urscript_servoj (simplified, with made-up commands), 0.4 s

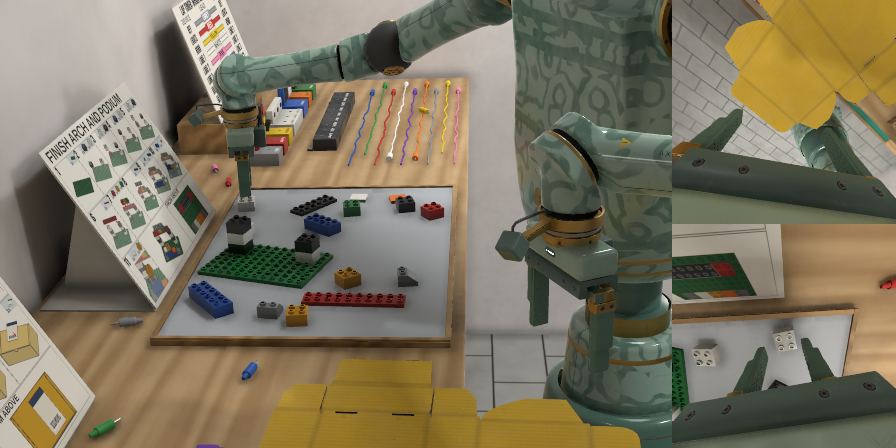R joints 33 55 -14 49 86 -100 23, 411 -638 59, 1 0 -100, -31 -95 0, 48. L joints 44 75 -54 133 105 -106 88, 318 320 168, 0 0 -100, -1 -100 0, 110. Torso joints 387. Base. Camera 905 1207 736, -32 -87 -37, -93 36 -6
right: servoj([0.5781, 0.9617, -0.2487, 0.8594, 1.5019, -1.7376, 0.4078])
right: rq_move(145)
left: servoj([0.7613, 1.3127, -0.9447, 2.3268, 1.8366, -1.8539, 1.5298])
left: rq_move(0)
set_torso([0.387])
set_base([0.000, 0.000, 0.0000])

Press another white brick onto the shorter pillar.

right: servoj([0.5809, 0.9570, -0.2513, 0.8482, 1.4927, -1.7259, 0.3986])
set_base([0.000, 0.000, -0.0002])
